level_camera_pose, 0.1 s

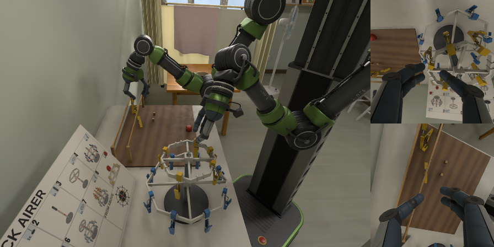R -205 461 860, 8 98 18, 88 -15 46, 32, tips 0 -25 145, 12 23 146, -12 24 147. L 55 397 499, -32 94 7, -8 5 -100, 27, tips 0 23 145, 12 -22 147, -12 -21 147. Base. Camera 662, 2 58 81, 100 -3 0
R449615465508598518588485546032t500500500i500500500m500500500 L514599375468594507492505400027t500500500i500500500m500500500 B500500500

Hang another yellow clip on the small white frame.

R452616460499588547588479542032 L514599375468594507492505400028i500499500
